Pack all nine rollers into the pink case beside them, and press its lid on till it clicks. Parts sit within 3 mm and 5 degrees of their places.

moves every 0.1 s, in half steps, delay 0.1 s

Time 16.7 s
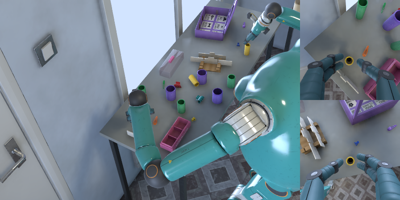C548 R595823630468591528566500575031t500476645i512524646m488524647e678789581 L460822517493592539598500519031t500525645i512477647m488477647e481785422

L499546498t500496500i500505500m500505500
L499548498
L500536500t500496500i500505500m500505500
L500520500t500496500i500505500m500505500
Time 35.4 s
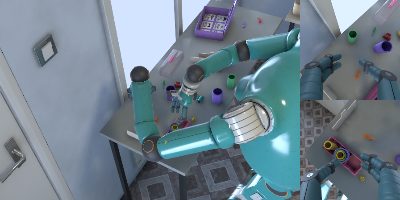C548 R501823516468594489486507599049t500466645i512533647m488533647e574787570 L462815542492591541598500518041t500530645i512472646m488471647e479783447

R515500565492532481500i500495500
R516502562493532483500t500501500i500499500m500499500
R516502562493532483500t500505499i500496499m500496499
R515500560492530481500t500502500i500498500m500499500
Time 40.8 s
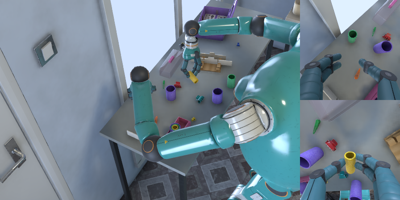C548 R520832585493597477577520561019t500482645i512520646m488518646e597776596 L462815542493591542598500518041t500530645i512472646m488471647e479783447

R497494481506478528500e541520507
R498496480506478528500
R498500480506478528500
R498498483508478527500
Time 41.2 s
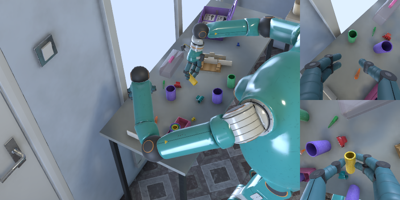C548 R519831581476595480560531574019t500482645i512520646m488518646e606780598 L462815542493591541598500518041t500530645i512472646m488471647e479783447

R497500481508476527500
R497500481506476528500
R497502481506478528500
R498502483508478527500
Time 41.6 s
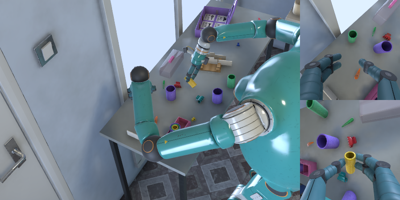C548 R517831577459589480538537585019t500482645i512520646m488518646e614783598 L462815542493591542598500518041t500530645i512472646m488471647e479783447

R498502483508478527500
R497502481506478528500
R498502483506478528500
R498502483509478529500
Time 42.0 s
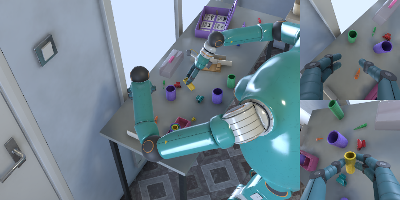C548 R516831573445580477515537592019t500482645i512520646m488518646e621787598 L462815542493591542598500518041t500530645i512472646m488471647e479783447

R498502483509478529500
R497502481506476528500
R495502482506476528500
R496504484508478527500
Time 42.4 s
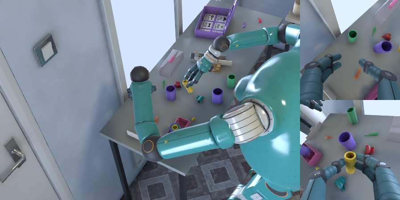C548 R515831569433568471491532594019t500482645i512520646m488518646e628790596 L462815542492591541598500518041t500530645i512472646m488471647e479783447

R498502483508478527500
R497502481506478528500
R495502482506478528500
R494504481508478527500
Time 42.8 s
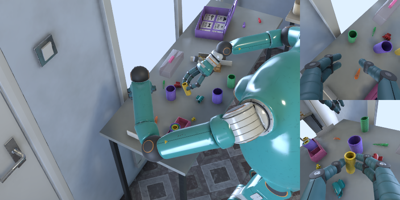C548 R514831565425555463470522593019t500482645i512520646m488518646e632793595 L462815542492591541598500518041t500530645i512472646m488471647e479783447

R496502480508476527500e505528479
R496504480509476529500
R493504479509478529500
R492504477507482521500
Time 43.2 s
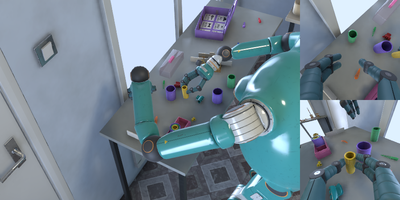C548 R513832561422541453451507587019t500482645i512520646m488518646e633799590 L462815542493591541598500518041t500530645i512472646m488471647e479784447

R495506478505488513500
R495502487502494508500
R500502496
hold
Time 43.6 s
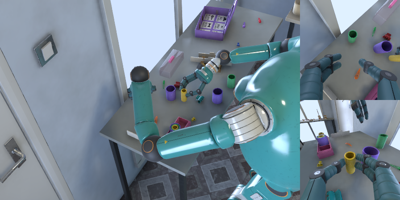C548 R512832557422536448445500583019t500482645i512520646m488518646e631803586 L462815542492591541598500518041t500530645i512472646m488471647e479783447

hold
R500510500503500501500
R502520499504500500500
R502520499
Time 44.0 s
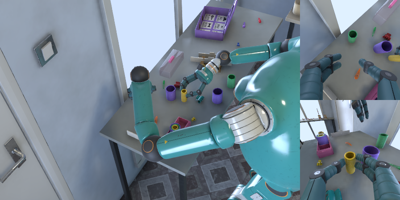C548 R512834557422536448444499583019t500482645i512520646m488518646e632804585 L462815542492591541598500518041t500530645i512472646m488471647e479783447

R500514500t500508498i500493498m500494498
R500510500t500503499i500498499m500498499
Rt500499500i500501500m500501500
R500504500t500498500i500502500m500502500
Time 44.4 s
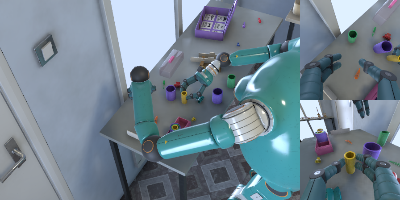C548 R512837557422536449445499583020t500481645i512520646m488518646e631805584 L462815542492591541598500518041t500530645i512472646m488471647e479783447

R500502500t500497500i500503500m500503500
R500486500t500497500i500504500m500504500
R500468500501500497500t500497500i500503500
R499466498507502487500t500497500i500501500m500503500
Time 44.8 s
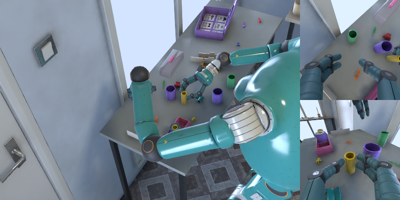C548 R512835557422537449445499583027t500478645i512524647m488521646e632805585 L462815542493591541598500518041t500530645i512472646m488471647e479784447

R499472498514504476500
R500476500517506473500
R500480500514506472500
R497482499514506472500
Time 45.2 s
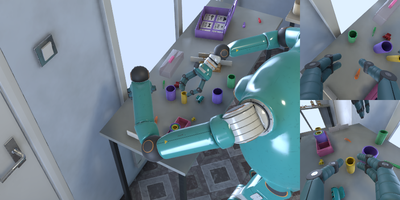C548 R512829557429554456447500585031t500476645i512524647m488523646e628794594 L462815542492591541598500518041t500530645i512472646m488471647e479783447

R497482499515506473500
R497482499515506473500
R496482497514506472500
R496482497514506472500
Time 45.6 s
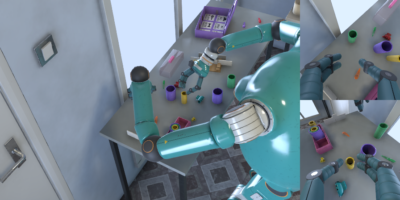C548 R512826557440572466451501587031t500476645i512524647m488524646e620786598 L462815542492591541598500518041t500530645i512472646m488471647e479783447

R496484497515506473500
R494482497515506473500
R494484497515504473500
R495496496510502481500
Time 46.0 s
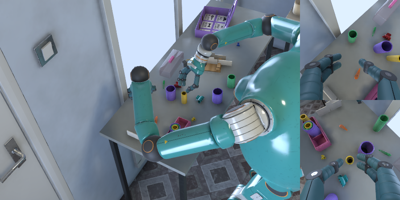C548 R511822556455586477455501589031t500476645i512524647m488524646e608779599 L462815542492591541598500518041t500530645i512472646m488471647e479783447

R498512496508502489500
hold
R500502500
hold
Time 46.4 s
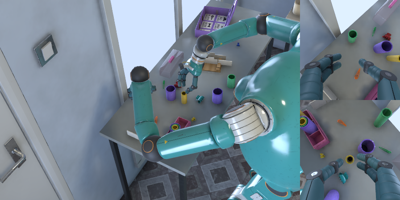C548 R511823556461590481456500590031t500476645i512524647m488524646e601776598 L462815542492591541598500518041t500530645i512472646m488471647e479784447

hold
R495522496 L498504517
R493542492t500504500i500496500m500496500 L497508536
R496546493t500505500i500495500m500495500 L498514558
R499538498t500505500i500495500 L496518575
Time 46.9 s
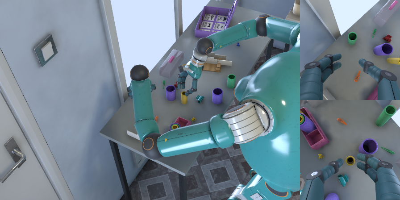C548 R510828555461590481456500590030t500476645i512524647m488523646e601778597 L462816546493591541598500518041t500530645i512472646m488471647e479783451

R500522500t500505500i500495500m500495500 L497522582498498501500
Rt500505500i500495500m500495500 L497524577e524494578
Rt500500499i500495500m500500501 L498526554
R500502500t500503499i500498499m500498499 L498524530
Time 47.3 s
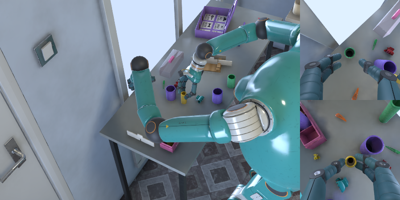C548 R510833555461590481456500590020t500481646i512519647m488518647e601780596 L461820563492591541598500519041t500530645i512472646m488471647e483781467

Rt500507497i500496498m500495498 L498514513
R500498500t500511496i500495497m500493497 L499504503
R500480500t500508497i500495498m500495498
R499458498m500494498
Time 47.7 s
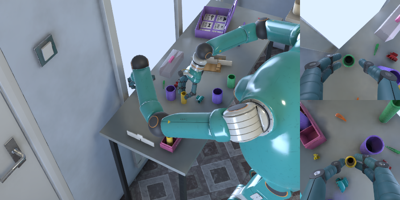C548 R510833555461590481456500590019t500482645i512518646m488518646e601781596 L460823567492591541598500519041t500530645i512472646m488471647e485782472

R498434488t500508498
R497422474i500494499
R493434449
R487454423t500508497i500494498
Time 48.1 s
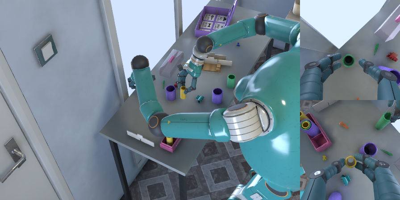C548 R510820552461590481456500590018t500482645i512518646m488518646e598775597 L461823567492591541598500519041t500530645i512472646m488471647e485782471

R486472407i500493498m500493498
R487482405t500509497
R488490406
R488494411
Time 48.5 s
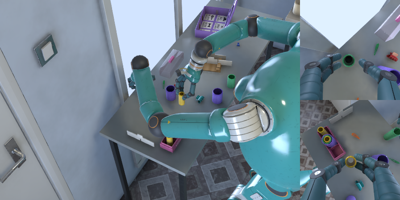C548 R507813533462590481456500590018t500482645i512518646m488518646e586773591 L460823567492591541598500519041t500530645i512472646m488471647e485782471

R490502432
R494510455m500492497
R497510479
Rt500510496i500492497
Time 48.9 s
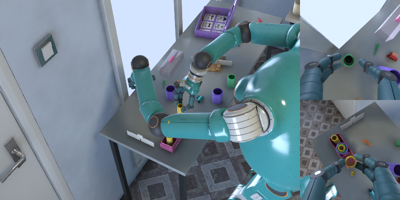C548 R505813518462590481456500590018t500482645i512518647m488518646e577774583 L460823567492591541598500519041t500530645i512472646m488471647e485782471

hold
hold
R502512499501500497500 L496520500
R502526499 L496540500t500496500i500504500m500504500
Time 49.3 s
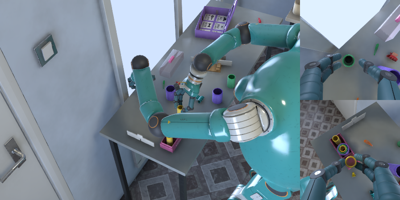C548 R505814517462590481456500590018t500483645i512517646m488518646e577774583 L461823567492591541598500519041t500530645i512472646m488471647e485782471

R500538500501500497500 L498546501i500505500m500505500
R500542500 L500534500t500495500m500505500
R500552500 L500518500t500496500i500505500m500505500
R500558500 L500506500t500496500i500505500m500505500
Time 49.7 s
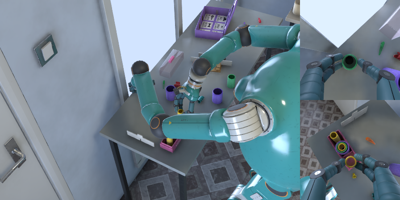C548 R505821517464591482456500590018t500483645i512517646m488518646e577777581 L460832567492591541598500519033t500526645i512476646m488475647e487784472

R501550502 Lt500500501i500500501m500501500
R501534502t500508497i500494498m500494498 Lt500496499i500502499m500503499
R500518500t500503499i500498499m500498499 Lt500491497i500505498m500505498
R499508498t500499500i500501500m500501500 L500498500t500488496i500508497m500508498
